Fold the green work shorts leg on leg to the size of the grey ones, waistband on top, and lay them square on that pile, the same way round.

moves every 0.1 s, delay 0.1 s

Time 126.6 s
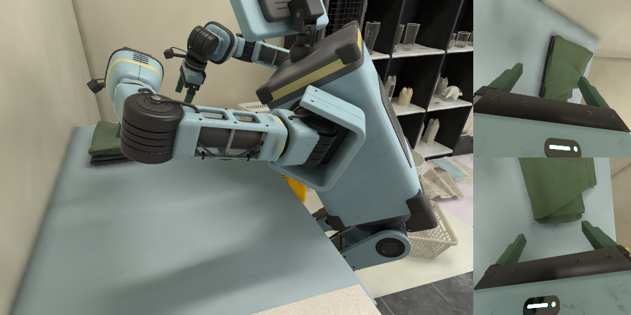C531 R453589507458590511476477594110e510559565 L415589465455582535478452585110e465551373

R500498503499500500500
hold
hold
L507498492
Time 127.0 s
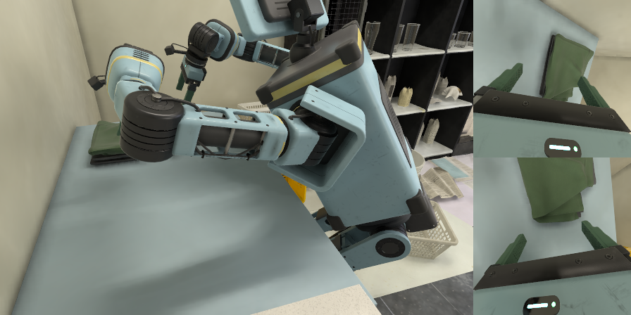C531 R454587508459591509475479595110e512559568 L416588465456583535478453585110e465550373

L514495483499500499500
L519492477
L522492475499501498500
L524492472
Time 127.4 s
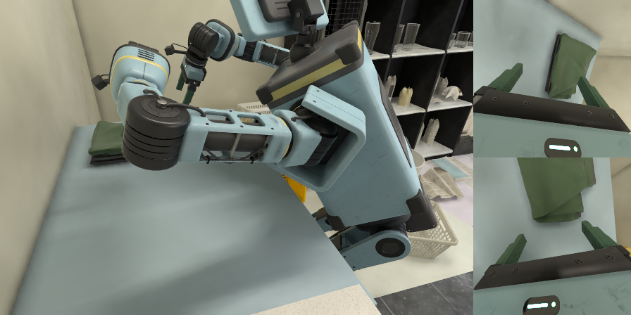C531 R454587508459591509475479595110e512559568 L422585457457583534478454586110e468550367

L526490470498500498500e518499473
L528489468498500498500e521498472
L529489466498501498500e522502472
L530489465498501497500e520511473
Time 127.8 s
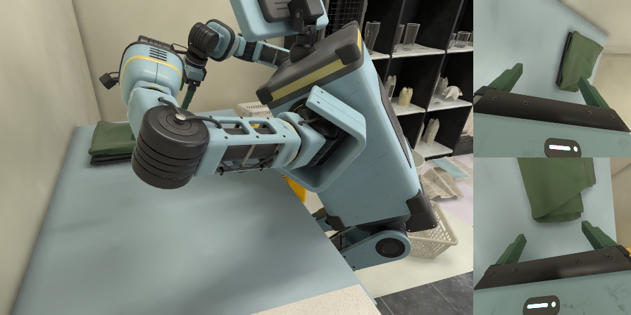C531 R454587508459591509475479595110e511559568 L434581443459585532478456587110e476550355

L530489465
L530490465498500498500
L530489466498501497500e522513477
L528489467
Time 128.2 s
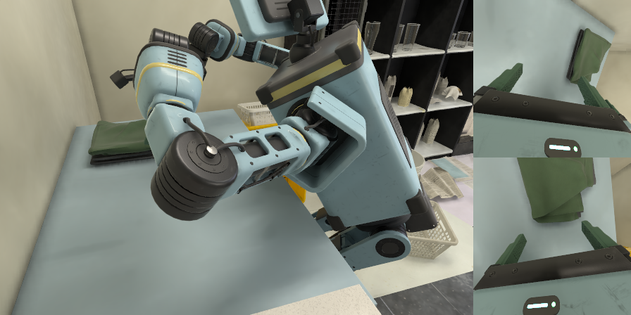C531 R454588508459591509475479595110e511559568 L447576428461587531477459588110e486555342

L526491468498501498500
L525491471498500498500
L523491474499500498500
L520492477499501498500
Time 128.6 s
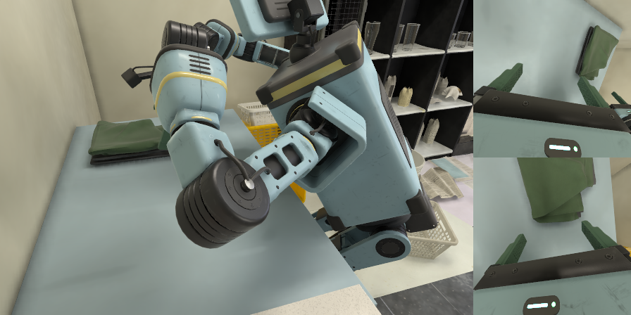C531 R454587508459591509475479595110e511559568 L457572416464588530477461589110e496560334

L516494481
L509497489499500499500
hold
hold
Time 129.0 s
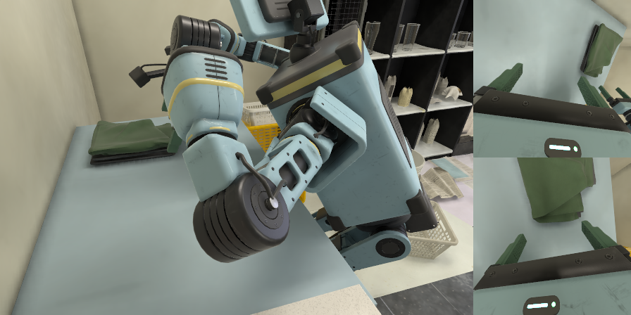C531 R454587508459591509475479595110e511559568 L464569407465589529477462590110e502563330

hold
hold
hold
hold
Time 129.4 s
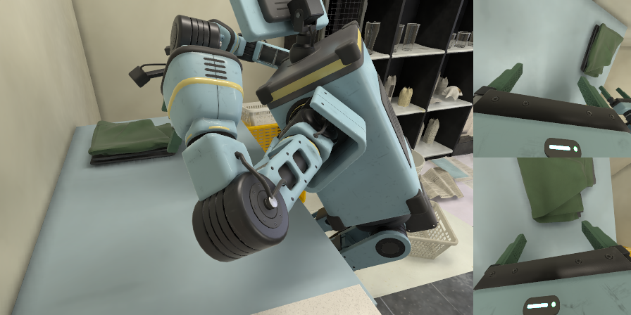C531 R454587508459591509475479595110e511559568 L464569407465589529477462590110e502563330

hold
hold
hold
hold
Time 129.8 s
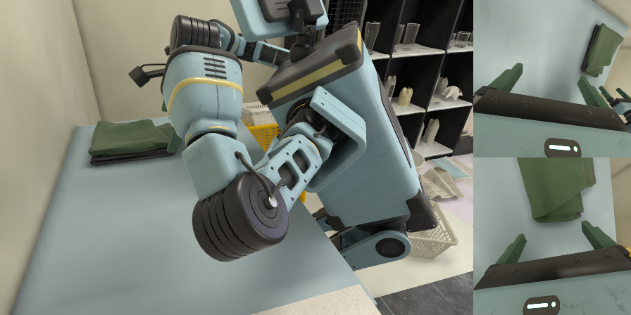C531 R454588508459591509475479595110e511559568 L464569407466589529477462590110e502563330

done
